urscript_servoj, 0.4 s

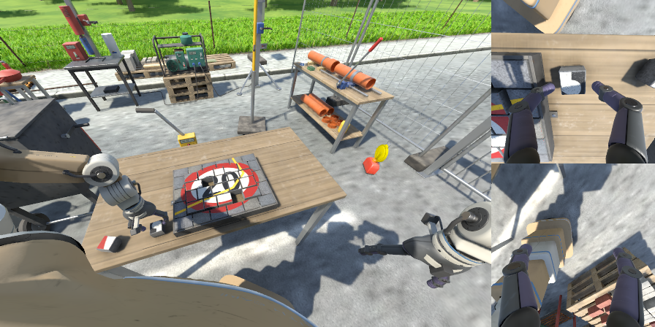R joints 106 46 -118 126 -71 0 -95, 308 -296 1007, 0 0 -100, -14 -99 0, 126, tips 0 -74 146, 0 74 147. L joints 63 79 -104 116 -54 -21 70, 209 447 865, 0 0 -100, -65 76 0, 59, tips 0 38 146, 0 -37 147. Torso joints 616. Base. Camera 90 29 1486, 64 24 -73, 35 -94 0
servoj([1.8565, 0.8071, -2.0509, 2.2012, -1.2349, -0.0036, -1.6540]) # right
rq_move(0) # right
set_thumb([0.000, -0.074, 0.146]) # right
set_index([0.000, 0.074, 0.147]) # right
servoj([1.1046, 1.3857, -1.8233, 2.0174, -0.9366, -0.3667, 1.2273]) # left
rq_move(136) # left
set_thumb([0.000, 0.038, 0.146]) # left
set_index([0.000, -0.037, 0.147]) # left
set_torso([0.616])
set_base([0.000, 0.000, 0.0000])

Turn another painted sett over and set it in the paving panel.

servoj([1.8565, 0.8072, -2.0509, 2.2021, -1.2350, -0.0039, -1.6533]) # right
servoj([1.0613, 1.3450, -1.8555, 1.9558, -0.8488, -0.3815, 1.1896]) # left
rq_move(181) # left
set_thumb([0.000, 0.028, 0.146]) # left
set_index([0.000, -0.027, 0.147]) # left
set_base([0.000, 0.000, 0.0001])
